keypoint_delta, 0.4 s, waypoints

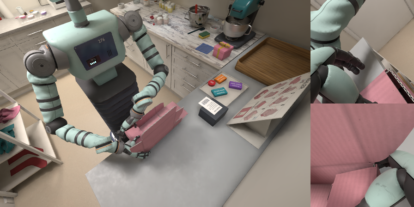R -113 723 283, 57 51 64, 53 36 -76, 81, tips 13 -7 103, 18 89 104, 4 89 105. L -183 678 344, -6 100 -6, 72 9 69, 65, tips 13 -1 104, 17 -78 105, 4 -79 105. Base. Camera 1676, -6 79 60, 100 7 0

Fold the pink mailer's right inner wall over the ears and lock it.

R500500500500501500501501500t496502500i500500500m500500500 L504539499487498488511501511t500491500i500510500m500509500 B500500500
